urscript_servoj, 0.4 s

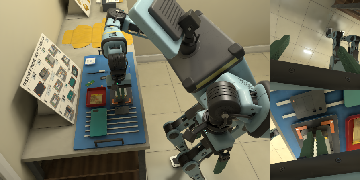R joints 144 26 -101 113 -74 81 5, 438 -74 875, 0 0 -100, 98 -18 0, 8. L joints 70 125 -5 122 134 -101 24, 279 425 1067, 0 0 -100, 0 -100 0, 110. Torso joints 288. Base. Camera 557 736 1662, -17 -72 -68, -96 27 -4
servoj([2.5193, 0.4608, -1.7692, 1.9777, -1.2955, 1.4177, 0.0789]) # right
rq_move(237) # right
servoj([1.2187, 2.1842, -0.0792, 2.1316, 2.3311, -1.7661, 0.4150]) # left
rq_move(0) # left
set_torso([0.288])
set_base([0.000, 0.000, 0.0000])

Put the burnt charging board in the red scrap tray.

servoj([2.5203, 0.4719, -1.7668, 1.9671, -1.2918, 1.4271, 0.0589]) # right
rq_move(254) # right
servoj([1.2179, 2.1847, -0.0782, 2.1319, 2.3316, -1.7658, 0.4155]) # left
